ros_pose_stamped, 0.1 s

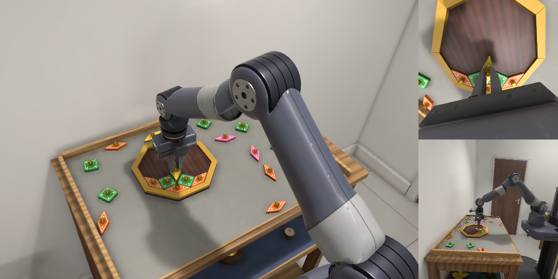R 619 78 52, 0 0 -100, -7 -100 0, 12. Base. Camera -41 414 831, 61 -41 -67, -53 -85 4
pose: {position: {x: 0.6194, y: 0.0775, z: 0.0520}, orientation: {x: 0.999, y: -0.033, z: -0.002, w: 0.001}}
gripper: {position: 0.0115}
base: {forward: 0.0000, left: 0.0000, turn_left: 0.000}

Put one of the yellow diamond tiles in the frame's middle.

pose: {position: {x: 0.6193, y: 0.0775, z: 0.0439}, orientation: {x: 0.999, y: -0.033, z: -0.001, w: 0.001}}
gripper: {position: 0.0077}
base: {forward: 0.0002, left: -0.0001, turn_left: 0.000}
